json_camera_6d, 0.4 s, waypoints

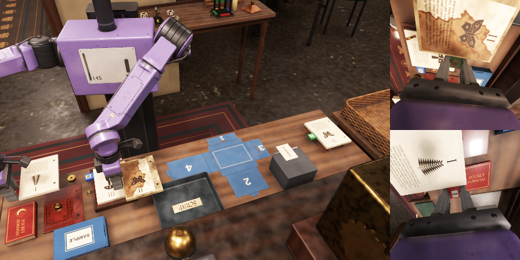R -564 194 898, 0 72 69, 34 65 -68, 27. L -250 165 930, 0 72 69, 33 65 -68, 27. Base. Camera 869, 0 -72 -69
{"right": {"position": [-0.564, 0.194, 0.898], "rotation": [0.941, -0.235, 0.245, 0.340, 0.652, -0.678], "gripper": 0.027}, "left": {"position": [-0.250, 0.165, 0.930], "rotation": [0.945, -0.225, 0.238, 0.327, 0.654, -0.682], "gripper": 0.027}, "base": [0.000, 0.000, 0.000]}

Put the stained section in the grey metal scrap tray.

{"right": {"position": [-0.564, 0.193, 0.898], "rotation": [0.941, -0.236, 0.244, 0.339, 0.653, -0.678], "gripper": 0.000}, "left": {"position": [-0.115, 0.192, 0.904], "rotation": [0.949, -0.223, 0.223, 0.315, 0.655, -0.686], "gripper": 0.000}, "base": [0.000, 0.000, 0.000]}
